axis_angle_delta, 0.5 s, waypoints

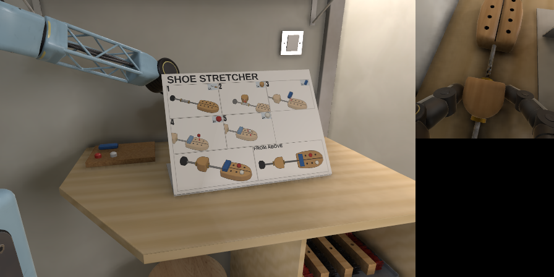R 925 -233 41, 25 -59 -76, -93 -36 -2, 53, tips 0 -40 176, 30 122 159, 0 36 182, -30 122 159. Base. Camera 68 -206 318, 95 1 -31, 0 -100 -1

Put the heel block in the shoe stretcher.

position: 0.0 0.0 -0.6; rotation: 0.28 0.35 0.89 0.1; gripper: 3.9; thumb: 0.0 0.4 -0.1; index: 0.0 0.4 -0.4; middle: 0.0 -0.7 -0.1; ring: 0.0 0.4 -0.4
base: 0.0 0.0 0.0
